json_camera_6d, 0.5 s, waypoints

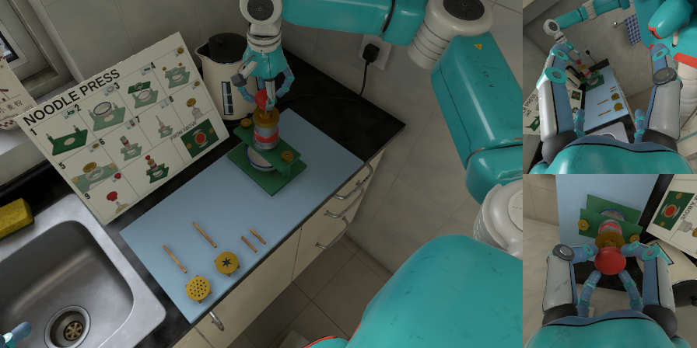R 9 -166 733, 3 55 84, -24 -81 54, 46, tips 0 -31 122, 29 0 122, 0 29 123, -29 0 122. L -247 221 374, 80 -42 43, 59 41 -69, 126, tips 0 73 123, 73 0 123, 0 -73 123, -73 0 123. Base. Camera 771, -1 -55 -83
{"right": {"position": [0.009, -0.166, 0.733], "rotation": [-0.972, 0.212, -0.107, -0.235, -0.809, 0.539], "gripper": 0.046, "thumb": [0.000, -0.031, 0.122], "index": [0.029, 0.000, 0.122], "middle": [0.000, 0.029, 0.123], "ring": [-0.029, 0.000, 0.122]}, "left": {"position": [-0.247, 0.221, 0.374], "rotation": [-0.113, -0.806, -0.581, 0.594, 0.414, -0.689], "gripper": 0.126, "thumb": [0.000, 0.073, 0.123], "index": [0.073, 0.000, 0.123], "middle": [0.000, -0.073, 0.123], "ring": [-0.073, 0.000, 0.123]}, "base": [0.000, 0.000, 0.000]}

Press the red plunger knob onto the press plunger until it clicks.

{"right": {"position": [0.037, -0.158, 0.677], "rotation": [-0.972, 0.173, -0.161, -0.226, -0.880, 0.417], "gripper": 0.064, "thumb": [0.000, -0.039, 0.123], "index": [0.040, 0.000, 0.123], "middle": [0.000, 0.039, 0.123], "ring": [-0.039, 0.000, 0.123]}, "left": {"position": [-0.247, 0.221, 0.374], "rotation": [-0.113, -0.805, -0.582, 0.594, 0.415, -0.689], "gripper": 0.126, "thumb": [0.000, 0.073, 0.123], "index": [0.073, 0.000, 0.123], "middle": [0.000, -0.073, 0.123], "ring": [-0.073, 0.000, 0.123]}, "base": [0.000, 0.000, 0.000]}
